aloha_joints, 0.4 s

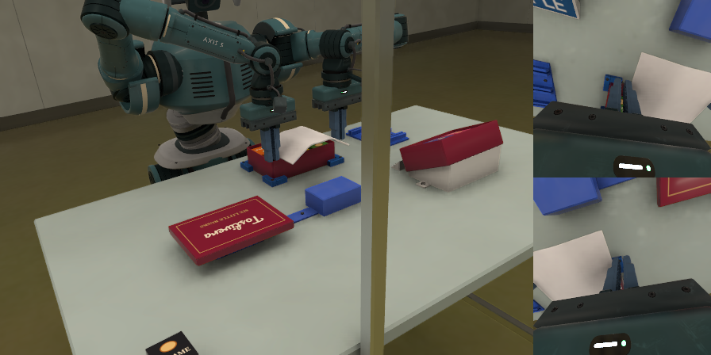R joints 127 15 -122 105 122 -65 73, 401 -37 91, 1 -1 -100, -1 -100 1, 7. L joints 100 43 -90 115 99 -93 72, 400 149 91, 1 0 -100, 0 -100 0, 6. Torso joints 315. Base. Camera 1209 -507 469, -79 44 -42, 52 85 -8
[1.739, 0.758, -1.574, 2.002, 1.725, -1.616, 1.248, 0.05, 2.225, 0.262, -2.125, 1.834, 2.133, -1.132, 1.276, 0.06, 0.315, 0.000, 0.000, 0.000]

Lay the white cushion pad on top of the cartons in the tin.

[1.761, 0.902, -1.553, 2.309, 1.773, -1.611, 1.413, 0.07, 2.316, 0.221, -2.068, 2.063, 2.151, -1.043, 1.503, 0.08, 0.315, 0.000, 0.000, 0.000]
